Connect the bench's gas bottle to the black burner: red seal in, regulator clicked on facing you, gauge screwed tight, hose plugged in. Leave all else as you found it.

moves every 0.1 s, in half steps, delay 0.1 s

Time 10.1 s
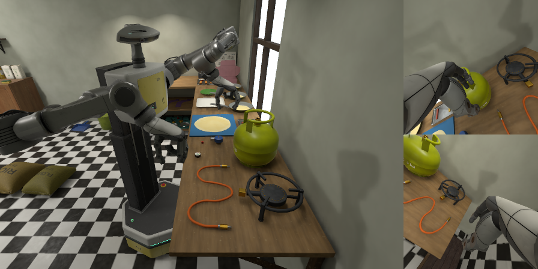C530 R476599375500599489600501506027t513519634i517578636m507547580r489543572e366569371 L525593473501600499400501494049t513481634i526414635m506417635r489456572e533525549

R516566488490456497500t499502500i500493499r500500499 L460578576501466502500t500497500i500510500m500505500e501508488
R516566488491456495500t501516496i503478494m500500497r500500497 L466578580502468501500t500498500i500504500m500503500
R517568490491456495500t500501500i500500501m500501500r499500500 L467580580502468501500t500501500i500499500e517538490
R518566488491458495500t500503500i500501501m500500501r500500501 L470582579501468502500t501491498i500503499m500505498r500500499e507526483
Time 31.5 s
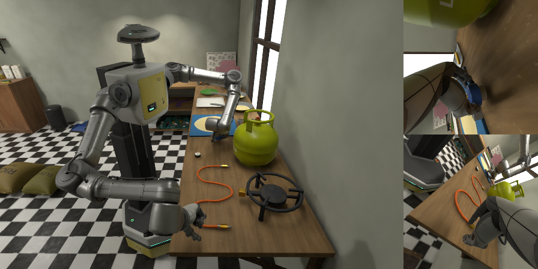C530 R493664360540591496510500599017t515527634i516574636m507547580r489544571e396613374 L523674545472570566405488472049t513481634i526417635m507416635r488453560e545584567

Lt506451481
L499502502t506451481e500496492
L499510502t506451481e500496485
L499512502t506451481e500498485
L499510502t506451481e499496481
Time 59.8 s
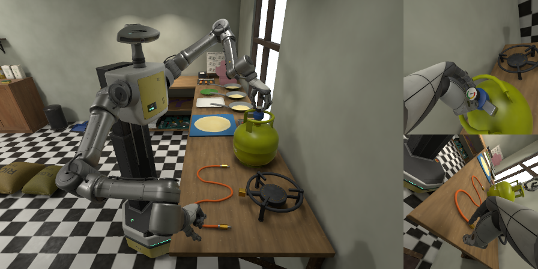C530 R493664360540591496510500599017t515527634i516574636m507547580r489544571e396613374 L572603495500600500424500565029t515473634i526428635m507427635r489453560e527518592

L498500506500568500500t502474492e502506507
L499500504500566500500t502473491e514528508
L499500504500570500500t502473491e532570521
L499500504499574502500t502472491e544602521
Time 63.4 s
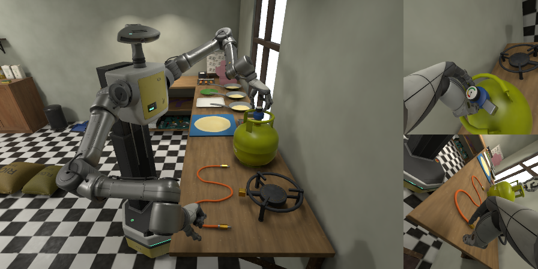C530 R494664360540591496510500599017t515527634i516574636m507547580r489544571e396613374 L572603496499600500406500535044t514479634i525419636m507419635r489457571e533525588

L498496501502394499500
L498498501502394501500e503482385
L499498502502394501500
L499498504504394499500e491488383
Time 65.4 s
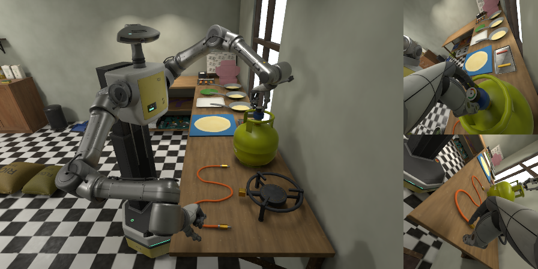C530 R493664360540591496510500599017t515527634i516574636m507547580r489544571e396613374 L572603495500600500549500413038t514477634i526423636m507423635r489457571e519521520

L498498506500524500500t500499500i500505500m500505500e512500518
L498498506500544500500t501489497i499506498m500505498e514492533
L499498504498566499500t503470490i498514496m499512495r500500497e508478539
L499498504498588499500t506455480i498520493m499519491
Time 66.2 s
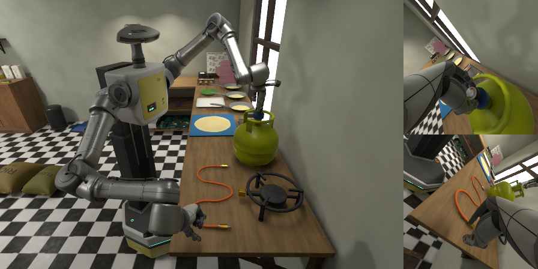C530 R493664360540591496510500599017t515527634i516574636m507547580r489544571e396613374 L572603495500600501460501408029t515472634i526427635m507427635r489456567e518508536

L498498506498612501500t503468488i498516495m499515494r500499497e542514632
L498498506498612501500t502472490i498515496m500513495r500499497
L498498506498612501500t502474492i498514497m500512496r500499497
L499498504498612501500t502476493i498513497m500511496r500499498
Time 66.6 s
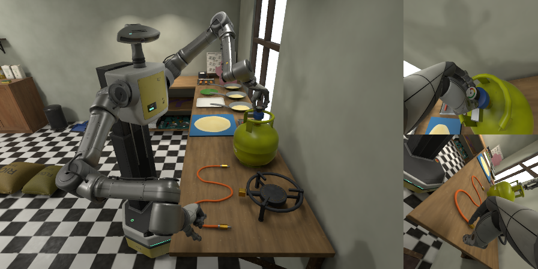C530 R494664360540591496510500599017t515527634i516574636m507547580r489544571e396613374 L572603495500600501405500469029t515472634i526427635m506427635r489456563e525508563

L499498504498612501500t501477493i498512496e521556626
L498498506498612501500t501479494i499511497m500510497r500498499
L498498506498608501500t501480494
L498498506498592501500t501475493i498514497m500512496
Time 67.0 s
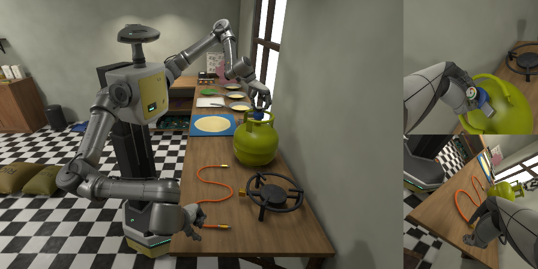C530 R494664360540591496510500599017t515527634i516574636m507547580r489544571e396613374 L572603495500600501413499550030t515472634i526426635m506426635r489454561e528517588

L499498504498574501500t502473491i498515496m500513495
L499498502499564502500t502471490i498516495m500515494e506510500
L499498502499564502500t501472490m500514494e526552511
L499498502499570502500t501472491i498515496m500513495e542592522
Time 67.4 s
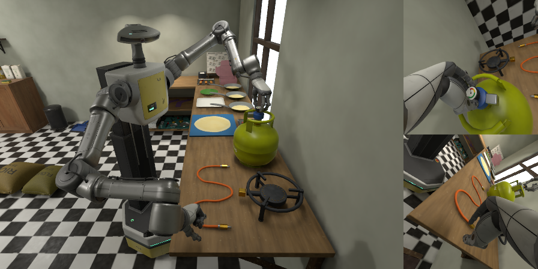C530 R493664360540591496510500599017t515527634i516574636m507547580r489544571e396613374 L572603495501600501457500590029t515472634i526426635m506427635r489453560e527519593

L499498504499574502500t501472490i498514496e548610513
L499498504500586500500t501472490
L499498504500602500500t501473491
L498498501501610502500t501474491
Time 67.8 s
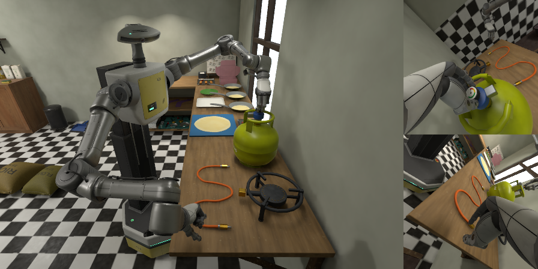C530 R494664360540591496510500599017t515527634i516574636m507547580r489544571e396613374 L572603495501600501511499599029t515472634i526426635m506427635r489453560e536538596

L498498501501612502500t501474491
L497498503500596500500t501473491i498514496e526538397
L497498503502568501500t501473491
L497496503502538499500t501473491
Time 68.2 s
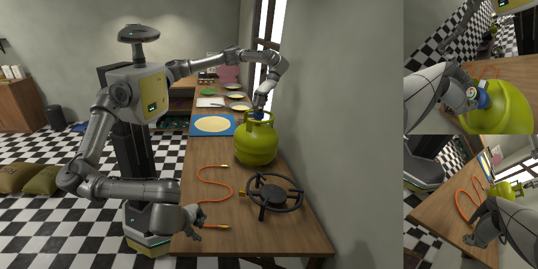C530 R494664360540591496510500599017t515527634i516574636m507547580r489544571e396613374 L572604495500600499581501558029t515472634i526427635m506427635r489453560e543551576

L497498503502514499500t501473491
Lt501473491
Lt501473492m501511496
L497498503500500500500t500473492
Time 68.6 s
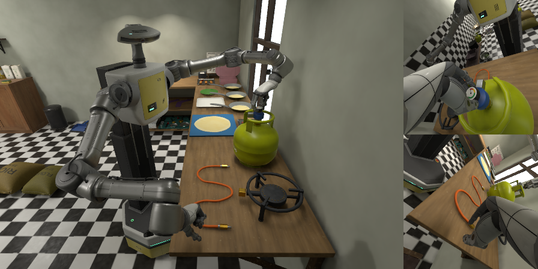C530 R494664360540591496510500599017t515527634i516574636m507547580r489544571e396613374 L572604495500600499587500549029t515473634i526427635m506427635r489453560e544552574

Lt500473491
Lt500472491
Lt501472491
Lt500473491
L497498503502502499500t500484496i499507498m500506498
L497496503502508499500t500499500i500501500m500501500
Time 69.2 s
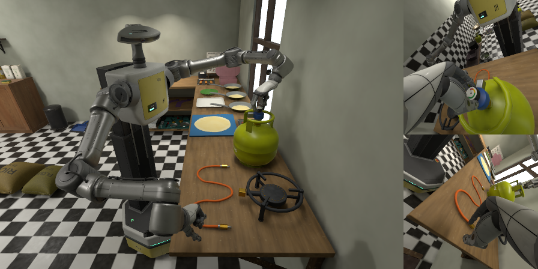C530 R493664360540591496510500599017t515527634i516574636m507547580r489544571e396613374 L572604495500600499588501548030t515473634i526427635m507427635r489453560e544552573

L497496503502504499500t500501500i500499500m500499500
L499496504502494499500
L498498506502476499500t500499500i500499500m500499500
L498498506501454498500t500500499i500498500m500499500
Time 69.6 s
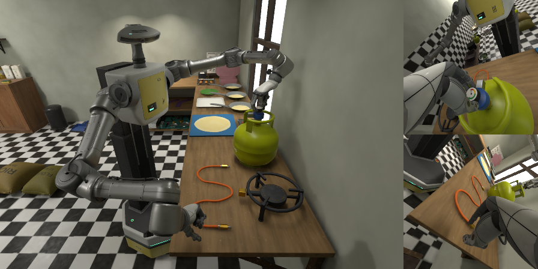C530 R493664360540591496510500599017t515527634i516574636m507547580r489544571e396613374 L572603495500600500587500549034t514476634i526426635m507426635r489453560e544551574

L499498504500430500500t500503500i500495500m500496500e489482561
L499500504500408500500t499505500i500494500m500493500r500502505
L499498504499396498500t499503500i499496500m500495500r500503507e470456585
L498498506499394498500r500503507
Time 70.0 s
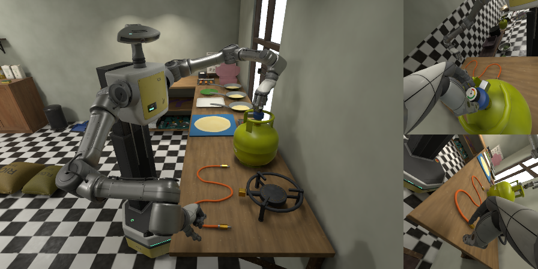C530 R493664360540591496510500599017t515527634i516574636m507547580r489544571e396613374 L572603495500600502556498583041t514478634i526421635m507421635r489454562e541547586

L497498503499398498500r500501506
L498498501497408497500e466430526
L498498501497418497500
L495498503498422499500r500500501
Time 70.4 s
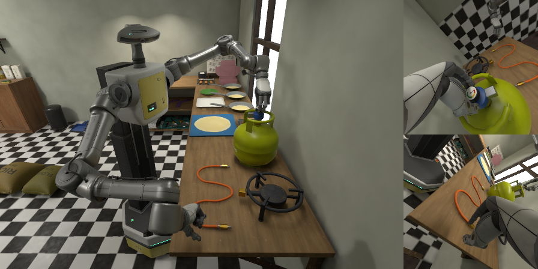C530 R493664360540591496510500599017t515527634i516574636m507547580r489544571e396613374 L572603495500600502478498597044t514480634i525420635m507419635r489456570e532531598

L495500503498420499500e498496499
L498500501499418498500e512520493
L499500502499410496500
L498498499499398498500
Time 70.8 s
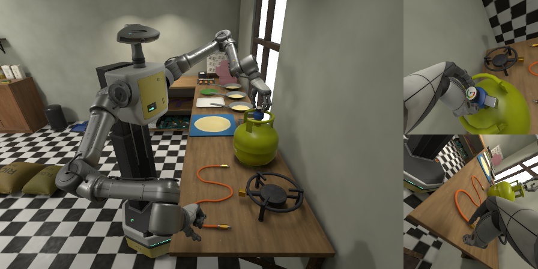C530 R493664360540591496510500599017t515527634i516574636m507547580r489544571e396613374 L571603496499600501432498573044t514480634i525420635m507419635r489456571e532531598

L498500499501390498500e517484416
L498498499501388498500
L498498499503388497500e509478384
L498500501504388499500
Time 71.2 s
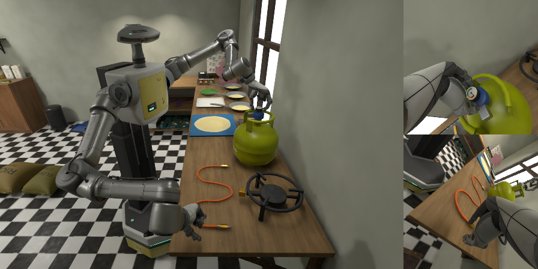C530 R493664360540591496510500599017t515527634i516574636m507547580r489544571e396613374 L571603495499600499400499493044t514480634i525420635m507419635r489456571e536528578

L499498502504388499500e495480376
L499498504502388499500
L497498503502388499500e486492386
L495500503504388501500e468476377
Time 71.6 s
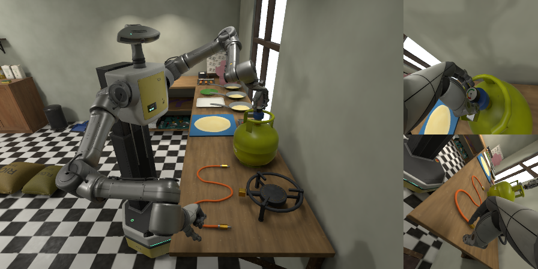C530 R493664360540591496510500599017t515527634i516574636m507547580r489544571e396613374 L572603495501600499438500421044t514480634i525420635m507419635r489456571e534525555

L497498503504388501500e451468368
L498494501502388501500e453486377
L498494499500406500500e460502396
L498496501500434500500e464508413
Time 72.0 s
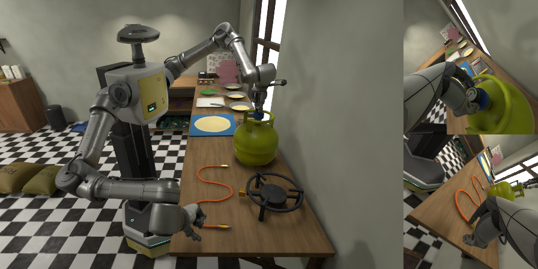C530 R493664360540591496510500599017t515527634i516574636m507547580r489544571e396613374 L572604495500600501516501401044t514480634i525420635m507419635r489456571e525520532

L499496502500464500500e473510439
L498494501500486500500
hold
hold
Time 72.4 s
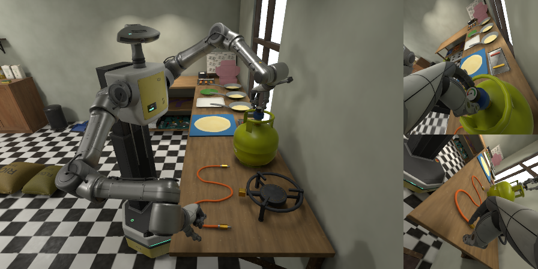C530 R493664360540591496510500599017t515527634i516574636m507547580r489544571e396613374 L572603495500600501539500408044t514480634i525420635m507419635r489456571e521520525

L499500504
hold
Lt500498500i500502500m500502500
L499500504500502500500t501495500i500505500m500506500
L499500504498506499500t501492500
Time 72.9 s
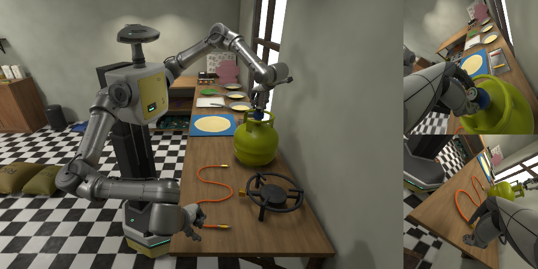C530 R493664360540591496510500599017t515527634i516574636m507547580r489544571e396613374 L572603495500600501538501408042t514479634i525421635m507420635r489456571e521520525

L499500504498514499500t501496500i500505500m500505500
L499498504500524500500t500501500i500505500m500505500
L497498503500544500500i500502500m500501500
L497498503500564500500t502480495i499508498m499508497r500500499e483468510
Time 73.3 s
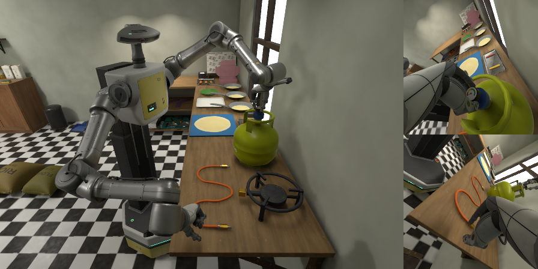C530 R493664360540591496510500599017t515527634i516574636m507547580r489544571e396613374 L572603495500600501525501403034t514476634i526426636m507426636r489456571e521518526

L499498504500586500500t504462487i498517495m499517493r500500497
L499498504500602500500t506452478i497524491m499522489e491456554
L498498506498608499500t506454479m499522490r500500497e510466584
L498498506498608499500t505456480i497524491r500500497e531486612
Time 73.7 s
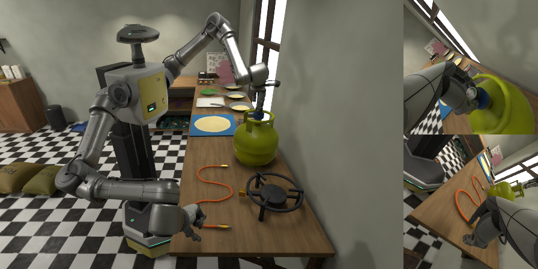C530 R493664360540591496510500599017t515527634i516574636m507547580r489544571e396613374 L571604495500600501459501409029t515472634i526427635m507427635r489456568e517509533

L499498504498608499500t505459482i497523492m499521491r500500497e542506626
L499498504498608501500t503464486i497519494m499518493r500500497e537516629
L499498504498610501500t503469489i498516495m499515494r500499497e536532632
L499498504498610499500t502473491i498514496m499513495r500499497
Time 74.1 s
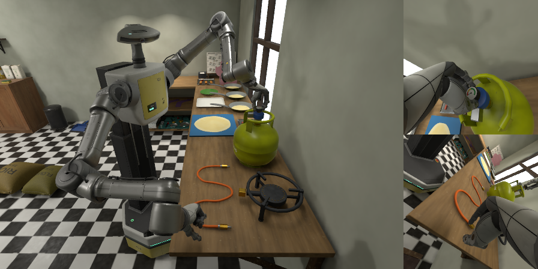C530 R494664360540591496510500599017t515527634i516574636m507547580r489544571e396613374 L572604495500600501403500477029t515472634i526427635m506427635r489456564e526509566

L499498504498608501500t501476493i498513497m500512496r500499497
L497498503498608501500t501478494e507534604
L497498503498610501500t501480494m500511496r500499499e506540591
L497498503498606501500t500480495i499512497r499498499
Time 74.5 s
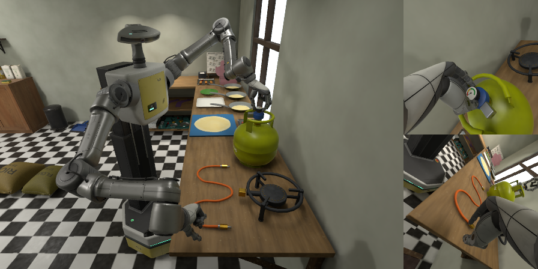C530 R494664360540591496510500599017t515527634i516574636m507547580r489544571e396613374 L572604495500600502411500546030t515472634i525426636m506426635r489455561e527514584

L499498504498590501500t500480494i499513496
L499498504498574501500t501475492i498515495m500513495e504512509
L499498502499568502500t501474492m500514495e522546517
L499498502499570502500t501471490i498516495m500515494e539586523
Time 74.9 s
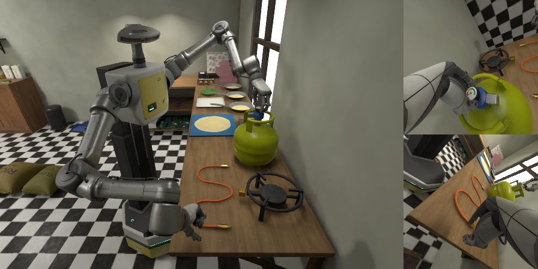C530 R493664360540591496510500599017t515527634i516574636m507547580r489544571e396613374 L572604495501600501457500590030t515473634i525426635m506427635r488453560e527518593

L497498503499574502500t502468489i498517495m500515494e545606519
L497498503499580502500t502468489e545604496
L497498503499594502500t501469489
L497498503499604502500t501470489i498516495
